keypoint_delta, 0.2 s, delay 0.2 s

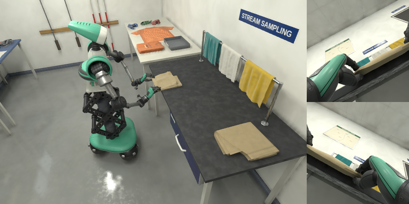R -23 1023 1487, 86 15 48, 13 -99 8, 4, tips 16 35 124, 21 54 127, 1 54 126, -12 51 122, -28 86 110. L -71 1023 1691, 99 16 -3, -16 99 2, 3, tips 18 -38 124, 21 -56 127, 9 -55 127, -13 -48 122, -28 -49 109. Base. Camera 1830, -4 62 78, 100 7 0

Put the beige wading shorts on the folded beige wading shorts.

R503492501498506498498515498t504539479i497472486m504486493r501493497l500500500 L503490500498503500498512500t503461477i498526487m496516492r500501499l500500500 B500500500
